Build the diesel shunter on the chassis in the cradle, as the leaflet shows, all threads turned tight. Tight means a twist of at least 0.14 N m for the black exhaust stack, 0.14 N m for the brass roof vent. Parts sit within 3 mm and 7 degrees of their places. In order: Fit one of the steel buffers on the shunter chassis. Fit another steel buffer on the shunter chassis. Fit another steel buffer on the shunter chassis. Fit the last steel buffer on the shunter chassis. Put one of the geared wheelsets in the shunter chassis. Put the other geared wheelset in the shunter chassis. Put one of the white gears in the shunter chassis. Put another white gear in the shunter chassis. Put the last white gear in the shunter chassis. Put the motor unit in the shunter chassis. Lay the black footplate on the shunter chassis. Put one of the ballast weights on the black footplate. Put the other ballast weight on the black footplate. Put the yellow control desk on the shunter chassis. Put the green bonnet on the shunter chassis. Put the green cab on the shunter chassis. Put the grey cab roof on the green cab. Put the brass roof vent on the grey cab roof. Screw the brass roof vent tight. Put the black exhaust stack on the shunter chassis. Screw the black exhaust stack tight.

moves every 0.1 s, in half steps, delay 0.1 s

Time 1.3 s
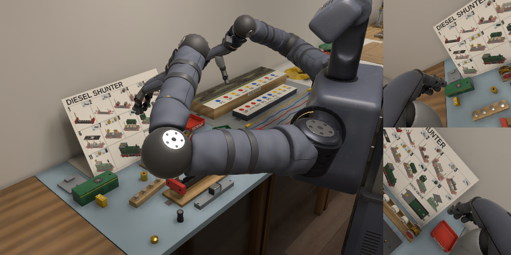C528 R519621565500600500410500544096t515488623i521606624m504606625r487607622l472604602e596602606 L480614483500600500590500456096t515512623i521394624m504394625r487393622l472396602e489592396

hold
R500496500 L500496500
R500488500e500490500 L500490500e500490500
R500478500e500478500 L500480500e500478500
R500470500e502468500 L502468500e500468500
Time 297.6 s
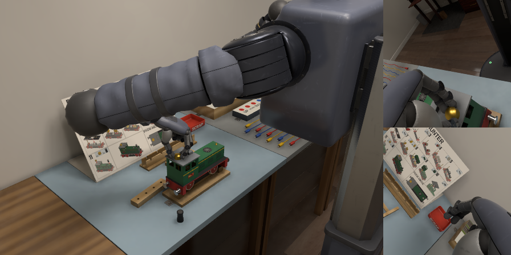C528 R546610567500600500407500537078t515500624i524593626m507593626r490540566l479539559e650558560 L491652489503600500400503508013t515469624i524440626m506441625r491460558l479460553e453581424

L498498502500602504500e526486594
L500498502502592504500
L500500502502576502500r500498499l500499499
L500500500502560502500
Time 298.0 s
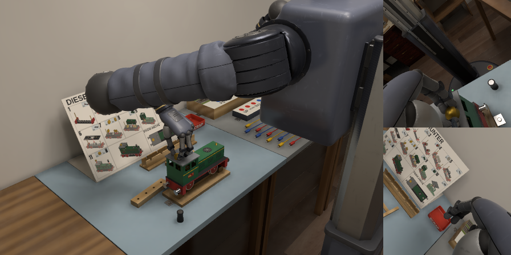C528 R547610567500600500407500537078t515500624i524593626m507593626r490540566l479539559e650558560 L491652490502600500430501572013t517469624i524440626m505442625r490459557l479459552e458579441

L500500500502552502500t497480493
L500500500500548502500e512486534
L498500500500546502500
L498500500500546502500
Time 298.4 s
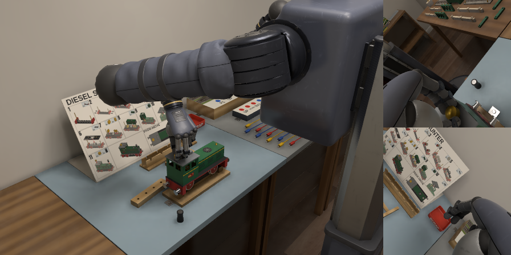C528 R547610567500600500407500537078t515500624i524593626m507593626r490540566l479539559e650558560 L491652490501600500463501593012t518468624i524440626m505442625r490458556l478458551e460577447

L500500500500544500500
L500500500500536500500t495480493i498514495m501506497r500499499
L498500500502526500500
L498500500502514500500
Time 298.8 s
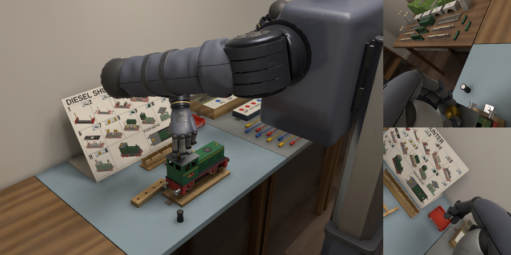C528 R547610567500600500407500537078t515500624i524593626m507593626r490540566l479539559e650558560 L491652490501600500492500600012t518468624i524439626m505443625r490457556l478458551e462576450

L496500500500506500500
Lt494480493
hold
Lt495485495i498511496m500504498
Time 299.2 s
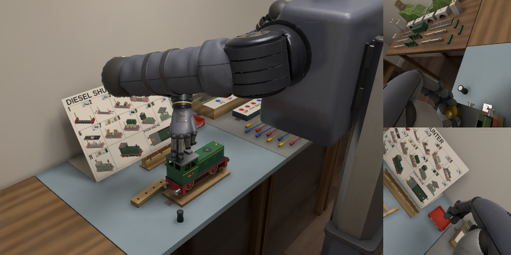C528 R547610567500600500407500537078t515500624i524593626m507593626r490540566l479539559e650558559 L491652490501600500497500600012t518468624i524439626m506443625r490457556l478458551e462576450

L498502500500494502500t498495499i499504499m500501500
L498502500500486502500t500501500i500499500m500499500
L498496500500466500500t500502500i500498500m500498500
L496494500500446500500t500503500i500497500m500497500e487502476
